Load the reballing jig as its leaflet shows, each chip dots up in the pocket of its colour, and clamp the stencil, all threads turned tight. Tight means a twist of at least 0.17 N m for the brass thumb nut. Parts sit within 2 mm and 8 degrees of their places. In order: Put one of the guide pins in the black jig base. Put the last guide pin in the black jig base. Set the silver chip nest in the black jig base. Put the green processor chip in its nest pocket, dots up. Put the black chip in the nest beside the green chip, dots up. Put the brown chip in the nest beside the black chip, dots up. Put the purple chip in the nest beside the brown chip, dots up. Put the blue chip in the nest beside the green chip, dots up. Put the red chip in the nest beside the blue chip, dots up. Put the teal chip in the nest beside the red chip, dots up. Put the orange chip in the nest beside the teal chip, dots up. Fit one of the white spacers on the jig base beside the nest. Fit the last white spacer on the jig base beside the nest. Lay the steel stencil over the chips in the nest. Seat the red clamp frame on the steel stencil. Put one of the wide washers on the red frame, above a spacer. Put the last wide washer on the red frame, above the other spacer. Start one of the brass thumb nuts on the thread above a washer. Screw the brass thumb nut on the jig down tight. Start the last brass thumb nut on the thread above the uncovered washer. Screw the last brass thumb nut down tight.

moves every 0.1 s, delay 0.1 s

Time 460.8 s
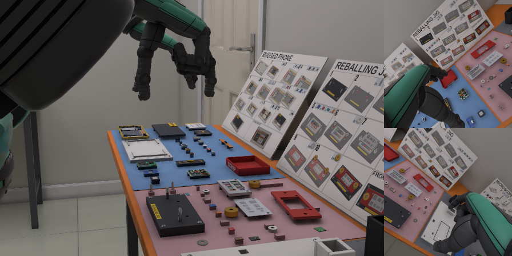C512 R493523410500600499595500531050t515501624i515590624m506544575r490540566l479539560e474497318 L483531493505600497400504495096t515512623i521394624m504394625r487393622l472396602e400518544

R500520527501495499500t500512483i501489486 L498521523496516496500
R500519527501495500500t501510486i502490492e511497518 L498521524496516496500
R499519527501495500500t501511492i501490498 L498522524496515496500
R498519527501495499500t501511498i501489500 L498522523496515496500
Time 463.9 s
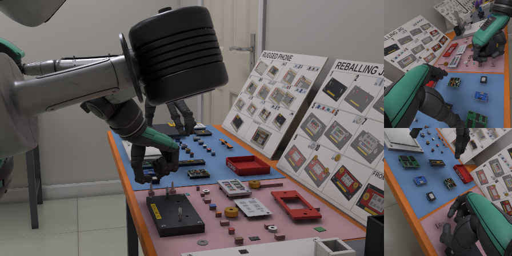C512 R478579473503600503572496570006t517532606i518562608m506544575r490540566l478539559e494508378 L482562517507596471422523558096t515512623i521394624m504394625r487393622l472396602e379527542

hold
R500499500
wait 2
R497500499
R495500499500499501500
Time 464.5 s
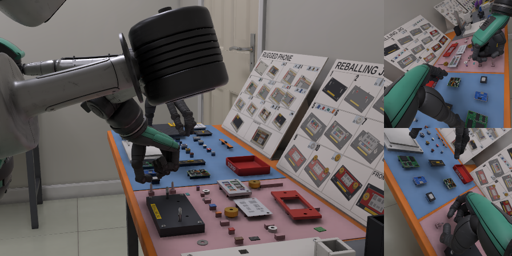C512 R478578473503600503572496570006t517532606i518562608m506544575r490540566l478539559e494508378 L482562517507596471422523558096t515512623i521394624m504394625r487393622l472396602e379527542

R495500499
hold
hold
hold
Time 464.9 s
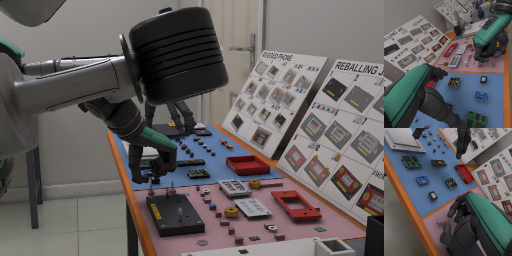C512 R476578473502600503571497570006t517532606i518562608m506544575r490540566l478539559e494509378 L482562517507596471422523558096t515512623i521394624m504394625r487393622l472396602e379527542

R500503500
R500507500
R501511500
R501512500
R500508500
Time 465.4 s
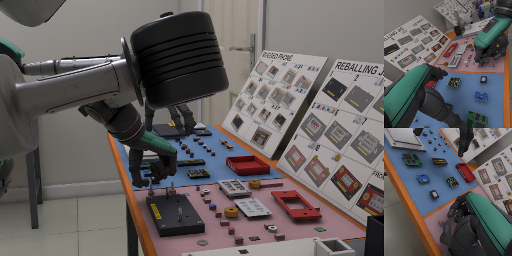C512 R477581473502600503571497570006t517532606i518562608m506544575r490540566l478539559e495510379 L482562517507596471422523558096t515512623i521394624m504394625r487393622l472396602e379527542

hold
hold
hold
Rt500505500i500495500
hold
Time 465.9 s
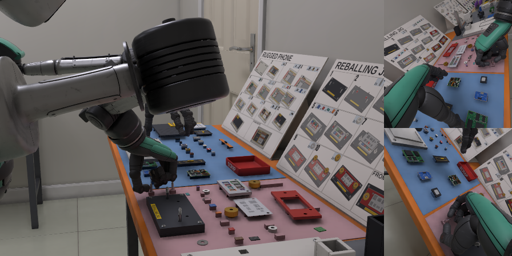C512 R477583473502600503571497570005t517532606i518562608m506544575r490540566l478539559e495511379 L482562517507596471422523558096t515512623i521394624m504394625r487393622l472396602e379527542

hold
Ri500495500
Ri500495500
Rt500501500i501495500
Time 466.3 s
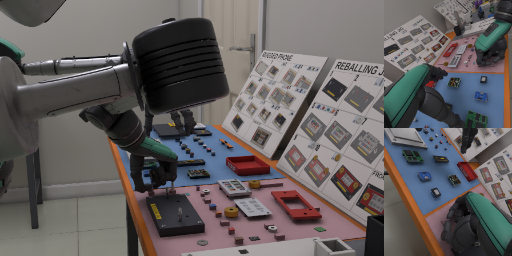C512 R477583473502600503571497570000t517537606i518557608m506544574r490540566l478539559e495511379 L482562517507596471422523558096t515512623i521394624m504394625r487393622l472396602e379527542

Rt500498500i500499500
Rt500500499i500499499m500500498r500501498l501500499
Rm500500497r500500497l501500497
Rt501503499i501497499m500500497
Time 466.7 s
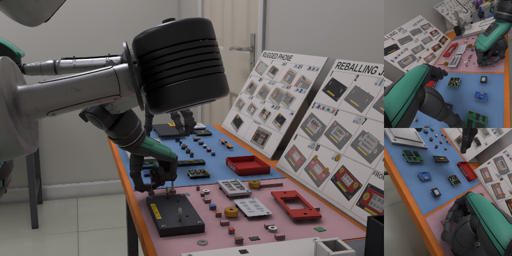C512 R477583473502600503571497570000t517536606i519554608m506544574r490540566l479539559e495511379 L482562517507596471422523558096t515512623i521394624m504394625r487393622l472396602e379527542

Rm500500497r500500497
Ri500498499m500500497l500501498
Rm500500497r500501498
R500495500r500501498
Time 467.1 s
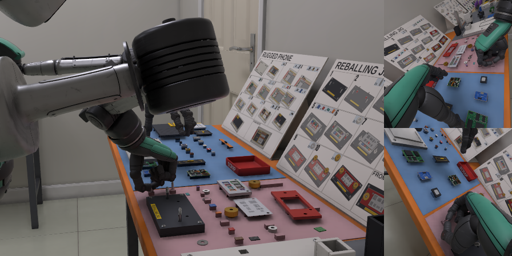C512 R477583473502600503571497570000t518537606i519553608m506544570r490540563l479539556e495511379 L482562517507596471422523558096t515512623i521394624m504394625r487393622l472396602e379527542

R500488500e498491499
R501478499e498487495
R503469496e498486490
R509468487e500485477
